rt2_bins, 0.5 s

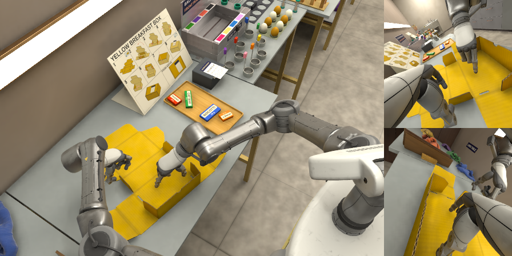R 599 -2 832, 0 0 -100, 45 89 0, 65, tips 10 -5 134, 16 107 135, 7 47 80, -11 44 71. L 734 119 877, -11 0 -99, -9 100 1, 27, tips 15 -21 122, 17 -80 124, 7 -47 80, -11 -43 72. Base. Camera 109 433 1969, 41 -47 -78, -75 -66 0

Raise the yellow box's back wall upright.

0 127 128 128 128 128 128 95 128 128 128 128 128 128 128 128 128 128 128 128 128 129 129 128 128 128 189 128 128 128 128 128 128 128 128 128 128 128 128 128 128 128
